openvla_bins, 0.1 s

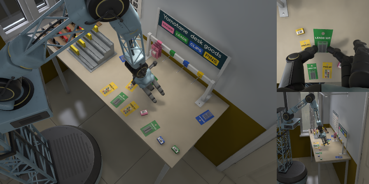R 45 -47 1354, 20 27 94, 62 71 -33, 28, tips 0 -28 176, 30 103 173, 0 23 178, -30 107 171. Base. Camera 2087, 4 -50 -86

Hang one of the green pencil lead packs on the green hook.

132 122 128 141 143 122 21 128 128 128 128 127 129 128 128 128 128 128 128 128 128 128
